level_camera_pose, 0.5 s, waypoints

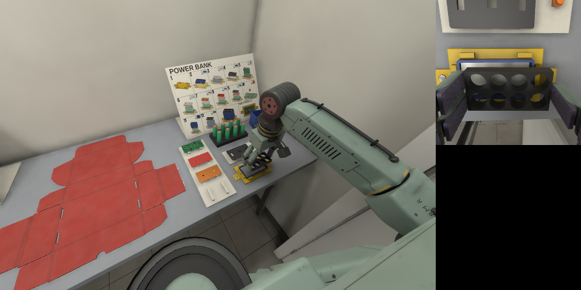R 145 432 349, 1 100 8, 89 -4 46, 88. Base. Head -22 46. Camera 490, 0 72 70, 100 0 0
R536608337501600508589496546088 B500500500 E500500

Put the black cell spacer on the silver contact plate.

R533612335500600508589496546083 E501500
